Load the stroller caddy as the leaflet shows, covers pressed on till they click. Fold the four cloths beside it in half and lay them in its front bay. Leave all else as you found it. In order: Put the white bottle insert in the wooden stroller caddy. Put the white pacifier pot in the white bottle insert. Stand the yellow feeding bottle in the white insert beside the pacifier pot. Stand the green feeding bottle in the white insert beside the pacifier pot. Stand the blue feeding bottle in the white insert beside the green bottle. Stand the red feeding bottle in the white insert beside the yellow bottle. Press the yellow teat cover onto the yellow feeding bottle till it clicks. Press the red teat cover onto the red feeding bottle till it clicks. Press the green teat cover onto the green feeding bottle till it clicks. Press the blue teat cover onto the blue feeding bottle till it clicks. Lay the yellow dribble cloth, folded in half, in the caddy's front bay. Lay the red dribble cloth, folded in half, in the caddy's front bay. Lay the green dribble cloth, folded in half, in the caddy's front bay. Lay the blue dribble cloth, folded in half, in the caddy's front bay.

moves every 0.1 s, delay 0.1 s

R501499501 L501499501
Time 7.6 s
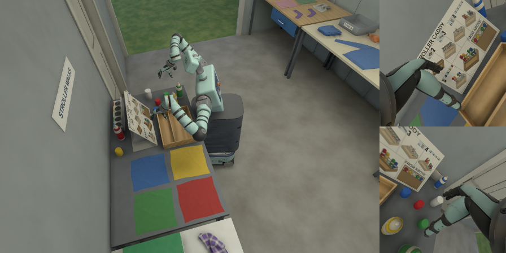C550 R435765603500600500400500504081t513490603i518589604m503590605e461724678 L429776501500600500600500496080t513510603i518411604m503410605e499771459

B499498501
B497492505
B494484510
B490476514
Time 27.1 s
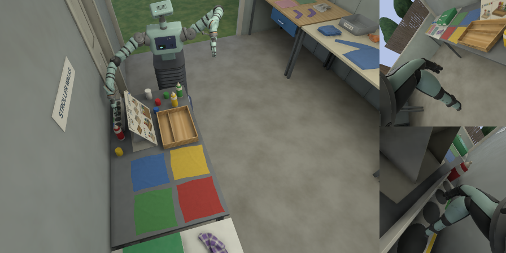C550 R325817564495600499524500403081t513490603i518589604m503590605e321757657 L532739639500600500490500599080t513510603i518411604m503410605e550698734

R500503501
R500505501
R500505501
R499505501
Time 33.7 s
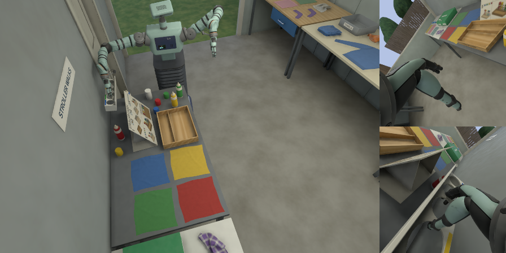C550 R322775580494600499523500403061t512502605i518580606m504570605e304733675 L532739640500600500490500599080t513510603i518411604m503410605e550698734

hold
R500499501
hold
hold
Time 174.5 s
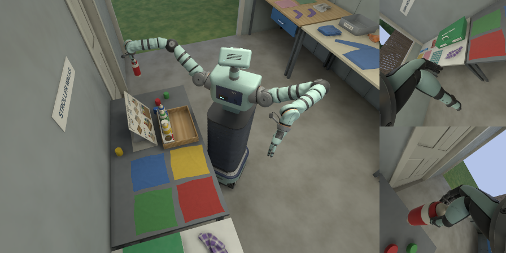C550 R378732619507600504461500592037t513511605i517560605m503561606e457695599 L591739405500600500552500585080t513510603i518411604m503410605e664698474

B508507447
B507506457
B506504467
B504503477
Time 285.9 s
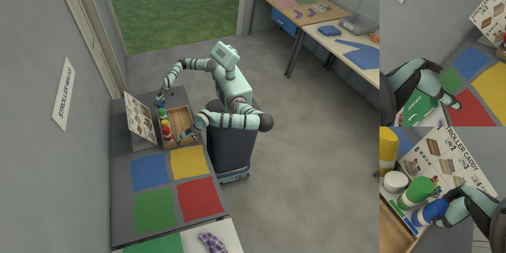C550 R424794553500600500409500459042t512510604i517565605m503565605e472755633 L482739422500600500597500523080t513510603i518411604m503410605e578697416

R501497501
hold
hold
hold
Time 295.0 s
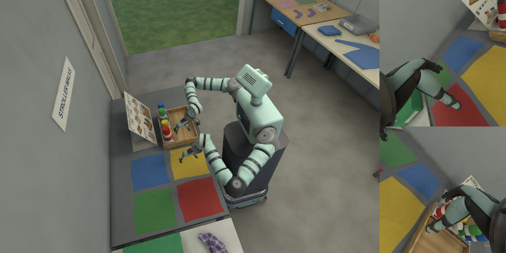C550 R471778471500600500402500482073t513496605i517582606m503582605e490740550 L482781420501600500598499518080t513510603i518411604m503410605e541747359

hold
hold
L501498500
L502497500
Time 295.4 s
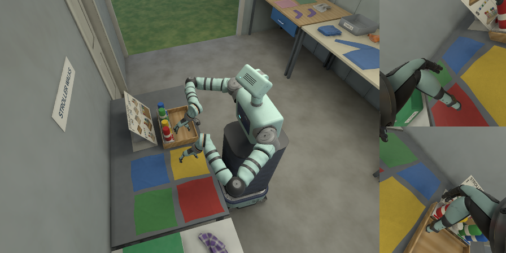C550 R471778471500600500402500482073t513496605i517582606m503582605e490740550 L482781420500600500598500518080t513510603i518411604m503410605e541747359

hold
hold
R502515500t500502500m500499500 L501514503t500499500i500501500m500502500
R503532501t500507500i501494500m500493500 L500530505t500493501i500507501m500507500
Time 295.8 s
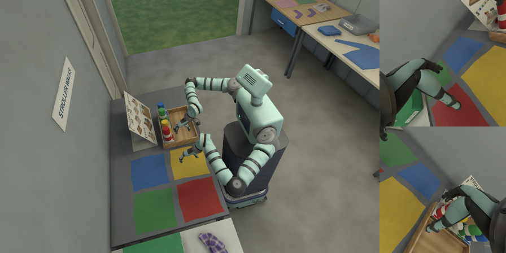C550 R471781471500600500402500482073t513497605i517582606m503582605e490742550 L482783420501600500598499518080t513510603i518411604m503411605e541749359

R503538501t500511500i501489500m500489500 L500535505500500501500t500489501i500512501m500512500
R503538501m500494500 L500534505t500485501i500514501m500512500
R503537501t500504500i500497500m500495500 L501534505t500488500i500511500m500512500
R503537501t499500500i500501500m500499500 L501535505t500494500i500503500m500502500
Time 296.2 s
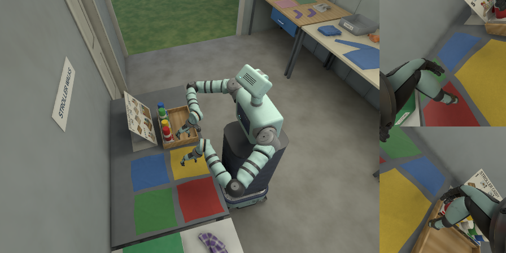C550 R472798471500600500402500482054t513506605i518572606m503573606e492754551 L481799422500600500598500518058t513496605i518426606m503424605e543759361

R503537502t500508500i499496500m500496500 L501534505t501480498i500513499m500508499
R503537502499501500500t500501500i500499500m500499500 L501534504499500501500t500498500i500502500m500503500
R503536501t501506500i500497500m500497500 L501534503t500486498i500509499m500506499
R501535501t500498500i500500499m501500500 L501535502t499507500i500496500m500500501
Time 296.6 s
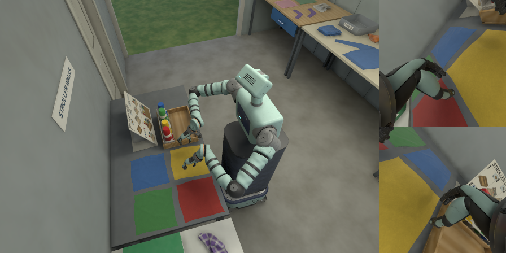C550 R473815472501600500402500483048t513510605i518571606m503570606e495765551 L481815424500600499598501518041t513486604i518433605m504430605e545769364

R501535501 L501535501m500499500
R501532502500500501500m500501500 L501532501
R501518501 L501519501
R501504501 Li500499500
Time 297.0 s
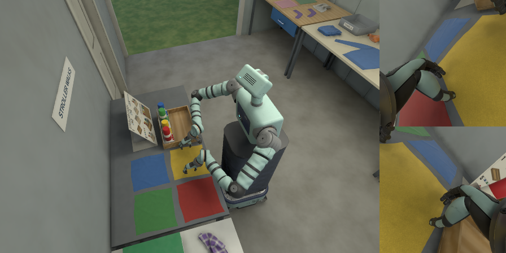C550 R473829472500600500402500483049t513508605i518571605m503570606e498773550 L481829424499600499598501518049t512491604i518430605m504429605e547776367

hold
hold
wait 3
R500498499
hold
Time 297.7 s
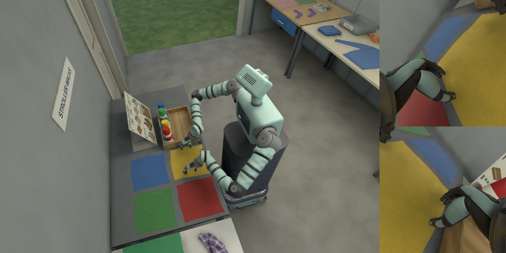C550 R473829472500600500402500483050t513508605i518571605m503571606e499773550 L481829424499600499598501518049t512491604i518430605m504429605e547776367

hold
hold
L501499500
R501500501 L501500500
L501501501
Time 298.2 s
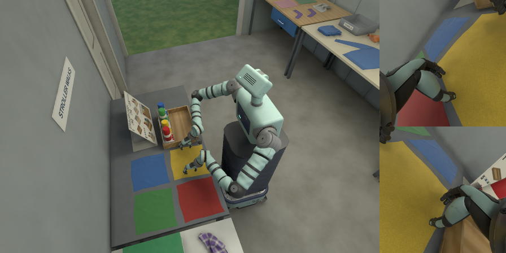C550 R473829472500600500402500483050t513508605i518571605m503571606e499773550 L481829424499600499598501518049t512491604i518430605m504429605e547776367

R501500500 L501502501
L501502500
R501500500 L501501500
L501501500
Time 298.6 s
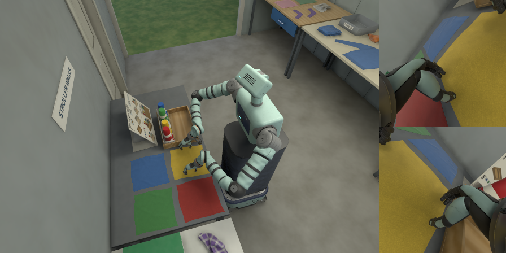C550 R473829472500600500402500483050t513508605i518571605m503571606e499773550 L481830424499600500598501518049t512491604i518430605m504429605e547777367

L501501500
R501500500 L501501500
L501501500
L500501500
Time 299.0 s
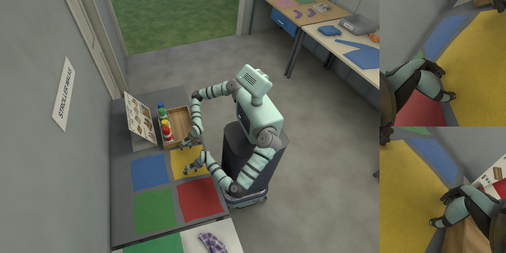C550 R473830472500600500402500483050t513508605i518571605m503571606e499773550 L481832424499600499598501518049t512491604i518430605m504429605e548778367

R501500501 L501501500
L501501501
L501501501
R502499500 L501501500
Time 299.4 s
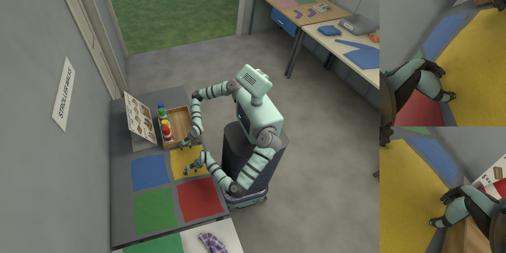C550 R473831472500600500402500483050t513508605i518571605m503571606e499773550 L481833424499600499598501518049t512491604i518430605m504429605e548778368

hold
R501499500
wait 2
R501500500
R501503500 L501500500
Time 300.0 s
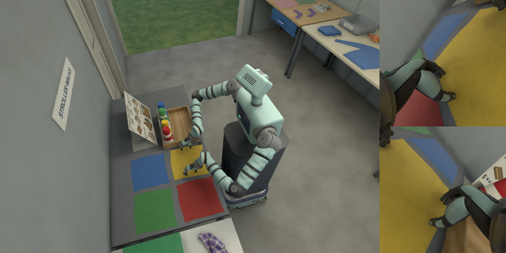C550 R473831472500600500402500483050t513508605i518571605m503571606e499774550 L481833424499600499598501518049t512491604i518430605m504429605e548778368

R501504500 L501501500
R501503500 L501502501
L501502501
R501499501 L501501500
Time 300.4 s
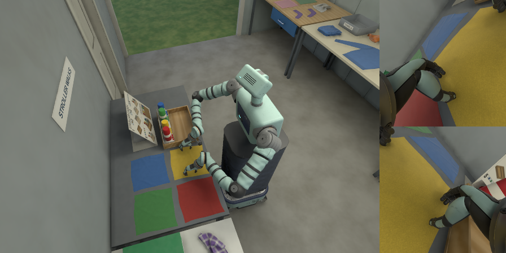C550 R473833472500600500402500483050t513508605i518571605m503571606e499775550 L481834424499600499598501518049t512491604i518430605m504429605e548779368

R501499501 L501501500
L501502500
R500500500 L501503500
Lm500500501
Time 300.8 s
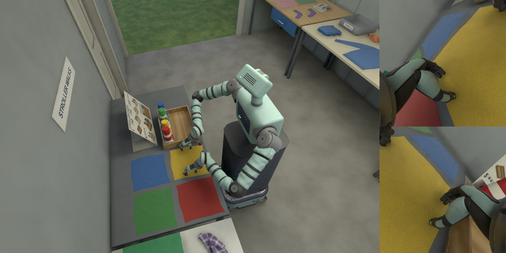C550 R473833472500600500402500483050t513508605i518571605m503571606e500775550 L481835424499600499598501518049t512492604i518430605m504429605e548779368

R500500500 L501502500t501501501
R501500500
R501500500
L502501500
